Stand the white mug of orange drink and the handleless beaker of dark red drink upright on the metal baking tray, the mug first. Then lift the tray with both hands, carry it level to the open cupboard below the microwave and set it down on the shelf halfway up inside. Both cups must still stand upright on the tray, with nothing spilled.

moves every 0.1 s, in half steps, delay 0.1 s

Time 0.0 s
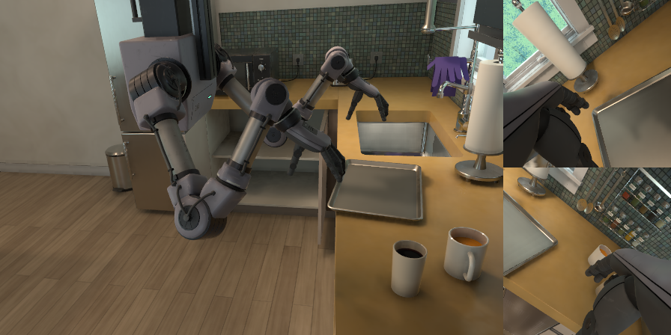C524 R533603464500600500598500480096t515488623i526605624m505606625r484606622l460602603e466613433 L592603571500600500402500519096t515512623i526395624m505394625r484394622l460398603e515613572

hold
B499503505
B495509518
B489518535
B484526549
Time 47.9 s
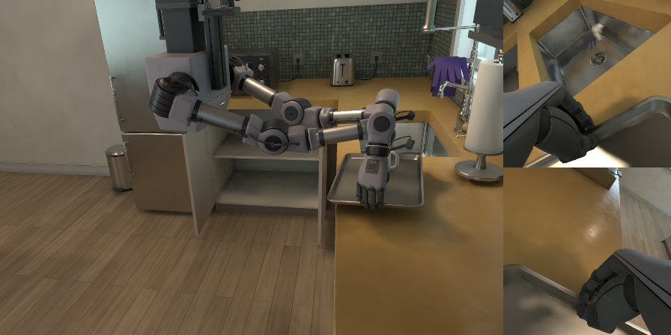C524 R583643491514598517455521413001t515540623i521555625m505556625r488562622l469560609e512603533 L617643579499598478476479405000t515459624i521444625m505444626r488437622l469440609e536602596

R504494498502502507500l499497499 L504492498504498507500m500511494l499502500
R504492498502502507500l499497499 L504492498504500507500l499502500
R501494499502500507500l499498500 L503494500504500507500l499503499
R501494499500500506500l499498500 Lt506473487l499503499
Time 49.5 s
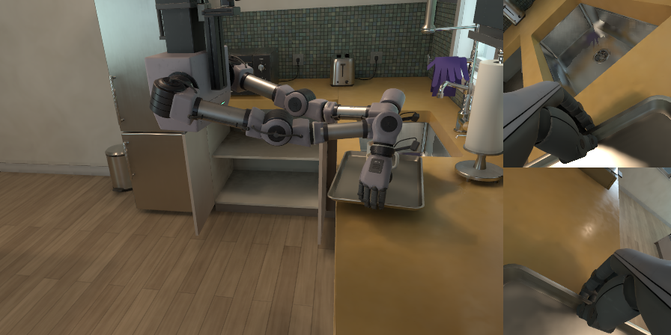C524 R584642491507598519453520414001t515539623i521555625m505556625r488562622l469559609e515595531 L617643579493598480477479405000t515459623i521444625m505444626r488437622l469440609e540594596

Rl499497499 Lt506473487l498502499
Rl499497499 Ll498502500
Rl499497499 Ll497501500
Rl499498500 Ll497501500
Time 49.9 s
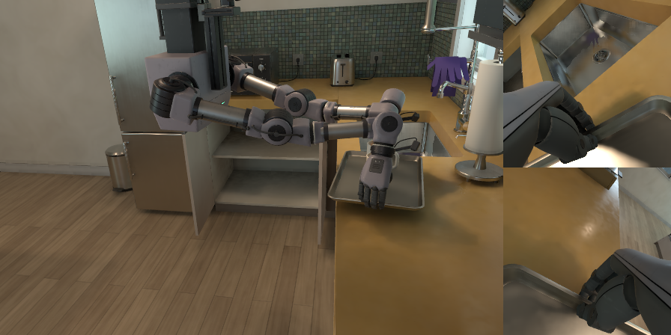C524 R584642491507598519453520414001t515539623i521555625m505556625r488562622l469559609e515594530 L617643579493598480477479405000t515459623i521444625m505444626r488437622l469440609e540594596

Rl498498500 Ll497502500
Rl499498500 Ll497501500 B500500503
Rl499497499 Ll497501500 B501501508
Rt505525488l499497499 Ll497502500 B503502514
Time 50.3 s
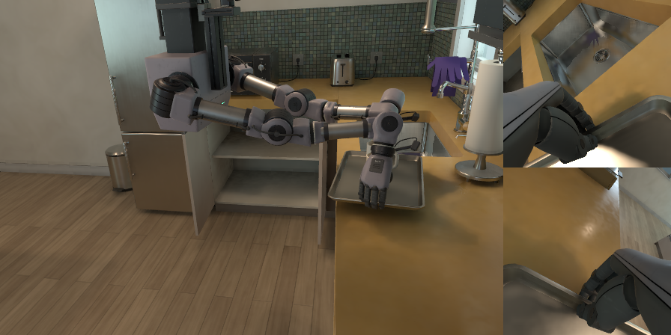C524 R584642492507598519454520414001t515539623i521555625m505556625r488562622l469559609e515594531 L617643580493598480478479405000t515459623i521444625m505444626r488437622l469440609e540594596

Rl499497499 Ll497502500 B504503521
Rl498498500 Ll497502500 B505504527
Rr501492497l498498500 Ll497502500 B506505532
Rl498498500 Ll497502499 B507506538
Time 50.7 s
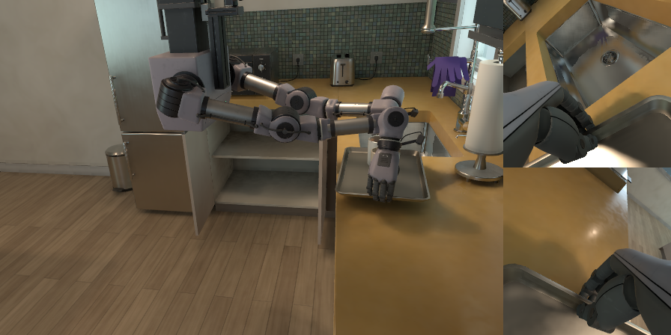C524 R593642503506598519460520411001t515540623i521555625m505556625r488562622l469560609e521594536 L620643593494598480484479403000t515459623i521444625m505444626r488437622l469440609e541594602

Rl499497499 Ll497502499 B507507543
R501494501l499497499 Ll497502500 B508508549
Rl498497499 Ll497501500 B510509555
Rl498498500 Ll497501500 B510509558
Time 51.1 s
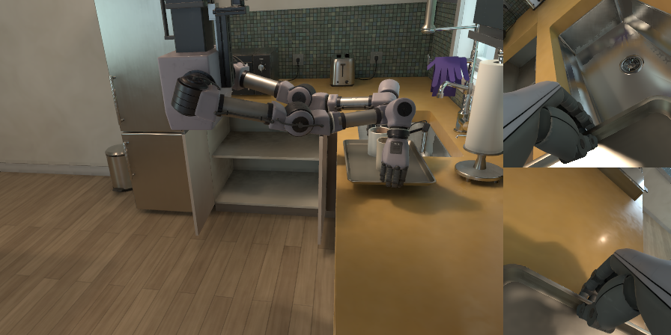C524 R609642527503598520473520406001t515539623i521555625m505556625r488562622l469559609e532594548 L623643620497598479498479402000t515459623i521444625m505444626r488437622l469440609e543594617

Rl498498500 Ll497501500 B511509562
Rl498498500 Ll497501500 B511510565
Rl498498499 Lt506474488l497501500 B512511570
Rt506525489l498497499 Ll497501500 B513512574
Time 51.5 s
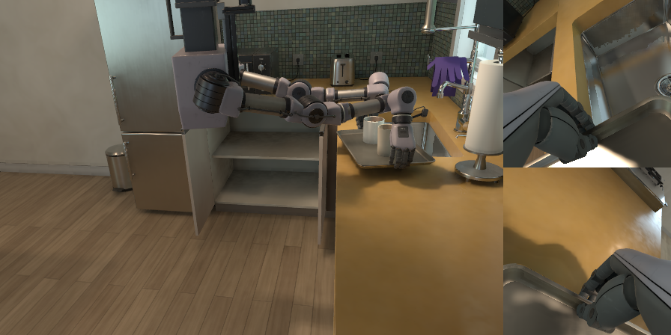C524 R625642563499598520492520402001t515539623i521555625m505556625r488562622l469559609e545594568 L621643657501598479517479404000t515459623i521444625m505444626r488437622l469440609e543594638

Rl498498500 B513512576
Rl498499500 B513513577
R501496499500502500500l498499500 B513513580
Rl498498500 B514513581
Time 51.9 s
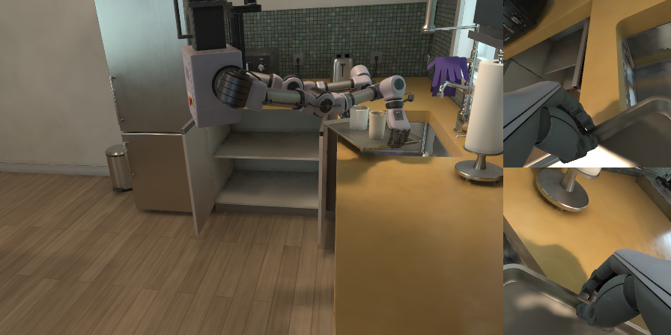C524 R635642611494598519515520403001t515539623i521555625m505556625r488562622l469559609e555594597 L608643701506598480540479411000t515460624i521444625m505444626r488437622l469440609e538594664

Rl498498500 B514513582
Rl498498500 B514513584
R499494501l498497499 B514514586
Rl498497499 B514513583
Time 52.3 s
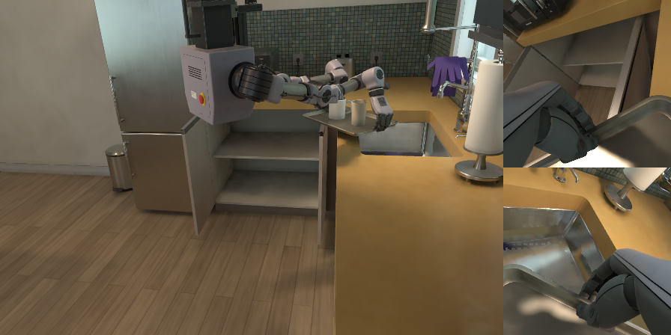C524 R632642663490598518539520410001t515539623i521555625m505556625r488562622l469559609e559594629 L583642744511598482561479424000t515459624i521444625m505444626r488437622l469440609e525594689

Rl498498499 B514513583
Rl498498500 B514513581
Rl498499500 B514513579
Rt505525489l498499500 B513513578
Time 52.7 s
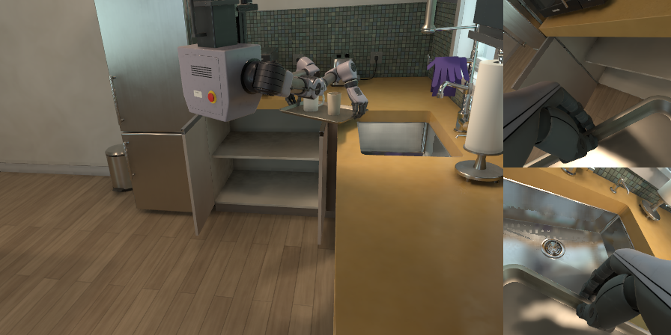C524 R617642712486598514560520423001t515539623i521555625m505556625r488562622l469559609e554595661 L549642778515598486578479441000t515459624i521444625m505444626r488437622l469440609e506594711

R501494501l498498500 B513512576
Rl498498500 B513511572
Rl498498500 B512511569
Rl498497499 B511510566
